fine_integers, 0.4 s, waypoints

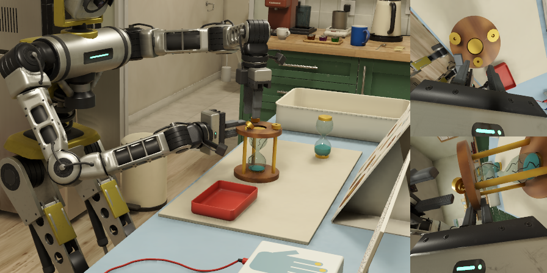R 502 130 939, 31 95 0, 0 0 -100, 12. L 549 106 996, 0 0 -100, 82 -58 -1, 40. Base. Camera 1401 -1405 1451, -53 80 -29, 83 56 3
50187,13006,93948,-15566,2470,-2470,1172,54903,10559,99597,-27843,-14439,45,4000,0,0,0

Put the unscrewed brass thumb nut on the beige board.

50188,13010,93952,-15564,2466,-2466,11,54807,10569,98065,-28036,-14224,122,3400,-19,-1,1
